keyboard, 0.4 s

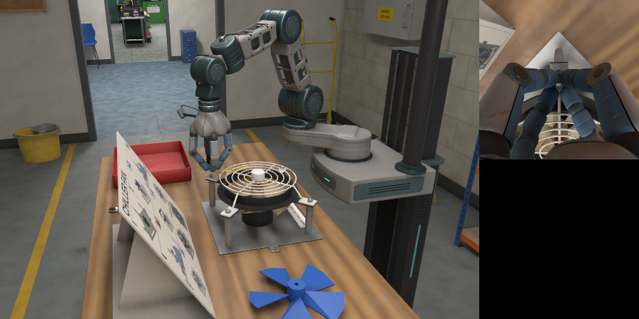R -82 460 1081, 0 100 1, 97 0 24, 10, tips 0 -15 158, 14 0 157, 0 15 157, -14 0 157. Base. Camera 597, 0 38 92, 100 1 0

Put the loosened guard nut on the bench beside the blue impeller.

> d38 r44 s37 x10
